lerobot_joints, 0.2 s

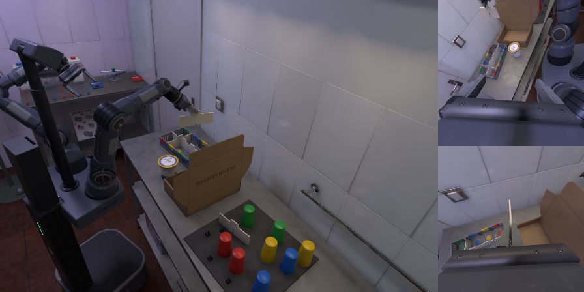R joints 34 2 43 88 125 -58 48, 523 -367 1323, 64 -39 -67, -52 -86 0, 3. L joints -37 -32 -12 100 8 83 106, 256 175 1370, 32 -68 -66, -92 -5 -40, 110. Torso joints 587. Base. Camera -430 -1200 1982, 67 48 -57, 61 -79 6
{"right_j1.pos": 34.0, "right_j2.pos": 2.4, "right_j3.pos": 42.8, "right_j4.pos": 87.6, "right_j5.pos": 124.7, "right_j6.pos": -57.7, "right_j7.pos": 48.0, "right_grip.pos": 3, "left_j1.pos": -37.2, "left_j2.pos": -31.8, "left_j3.pos": -12.3, "left_j4.pos": 100.2, "left_j5.pos": 7.6, "left_j6.pos": 82.6, "left_j7.pos": 105.7, "left_grip.pos": 100, "t1.pos": 587.5, "forward.pos": 0.0, "left.pos": 0.0, "turn_left.pos": 0.0}

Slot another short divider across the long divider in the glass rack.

{"right_j1.pos": 32.3, "right_j2.pos": 7.4, "right_j3.pos": 45.3, "right_j4.pos": 90.8, "right_j5.pos": 120.0, "right_j6.pos": -53.8, "right_j7.pos": 51.2, "right_grip.pos": 0, "left_j1.pos": -37.2, "left_j2.pos": -31.8, "left_j3.pos": -12.3, "left_j4.pos": 100.1, "left_j5.pos": 7.6, "left_j6.pos": 82.6, "left_j7.pos": 105.7, "left_grip.pos": 100, "t1.pos": 587.3, "forward.pos": -0.1, "left.pos": -0.1, "turn_left.pos": 0.0}
